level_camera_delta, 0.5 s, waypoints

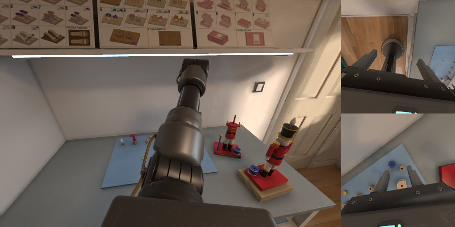R 155 510 793, 8 94 34, 98 -1 -21, 49. L -403 132 -33, 0 100 0, 9 0 100, 110. Base. Head -85 28. Camera 636, 0 47 88, 100 0 0

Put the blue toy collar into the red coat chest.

R471575535496477501498 L500500500 B500500500
